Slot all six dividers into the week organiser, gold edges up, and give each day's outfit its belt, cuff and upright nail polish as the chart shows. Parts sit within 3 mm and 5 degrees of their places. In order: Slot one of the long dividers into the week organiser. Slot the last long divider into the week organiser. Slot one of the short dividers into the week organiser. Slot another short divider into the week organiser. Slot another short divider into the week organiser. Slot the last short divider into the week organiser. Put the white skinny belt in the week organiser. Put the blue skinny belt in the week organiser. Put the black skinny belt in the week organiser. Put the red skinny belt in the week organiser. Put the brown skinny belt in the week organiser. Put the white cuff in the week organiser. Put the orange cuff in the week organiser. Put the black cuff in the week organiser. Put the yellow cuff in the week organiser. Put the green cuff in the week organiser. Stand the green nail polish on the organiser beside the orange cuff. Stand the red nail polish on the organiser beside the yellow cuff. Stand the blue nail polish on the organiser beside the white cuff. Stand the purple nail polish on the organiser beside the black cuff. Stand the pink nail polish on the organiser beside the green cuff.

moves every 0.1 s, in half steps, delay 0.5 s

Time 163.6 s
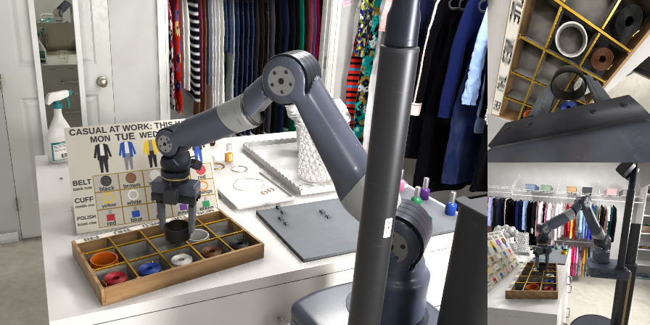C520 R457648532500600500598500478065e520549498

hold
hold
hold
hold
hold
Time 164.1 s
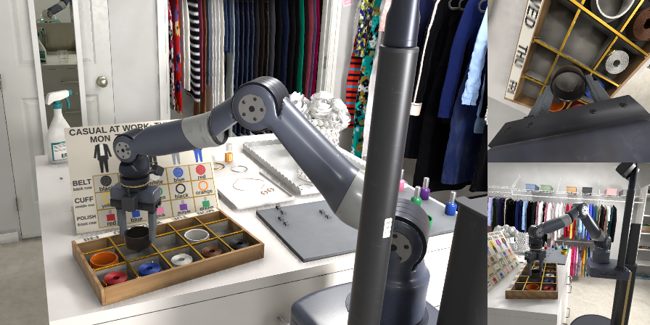C520 R438651527500600500598500478065e510560498

R504498498
R504496498
R504496498
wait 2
R503508501
R504518500
R504528498
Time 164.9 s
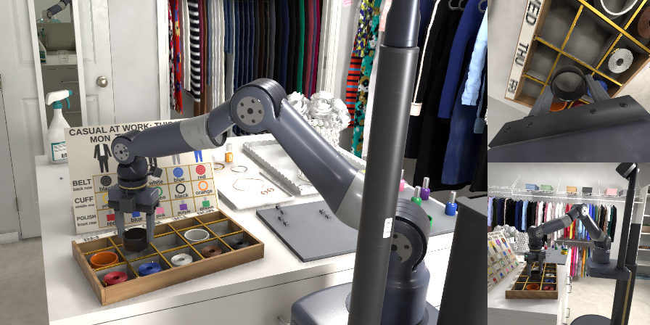C520 R438651527500600500598500478065e510560498

R502532499
R502532499
R502528499
R504522498
R502514499
R502506499
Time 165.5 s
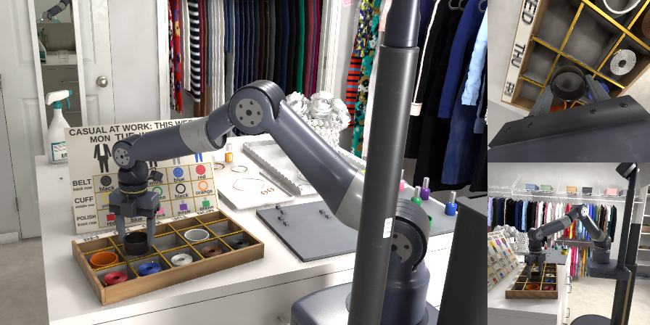C520 R439656527500600500598500478065e509562498

hold
hold
R503500501500500500510
R503500501500500500504
hold
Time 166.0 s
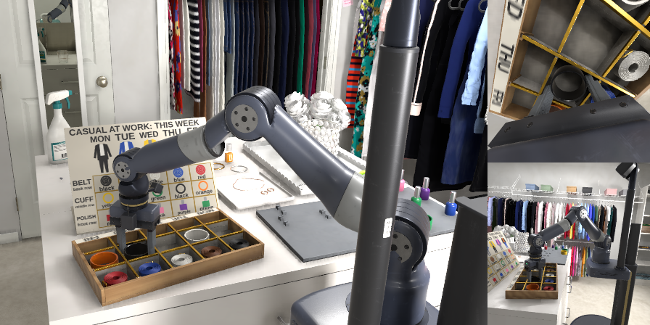C520 R439662527500600500598500478065e507564499

hold
hold
hold
R504478498
R504456498
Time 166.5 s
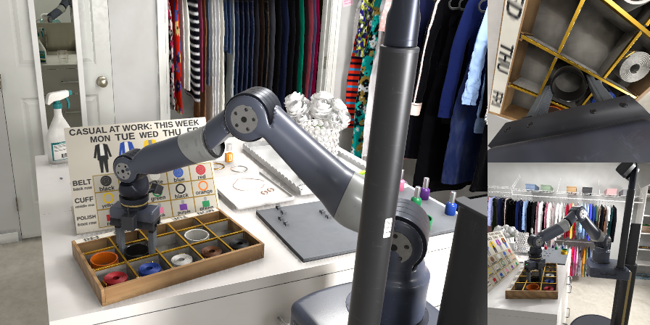C520 R439663527500600500598500478069e507564499

R504440500
R512438503
R540450510
R572466517
R593482525
R601492528
R608498529
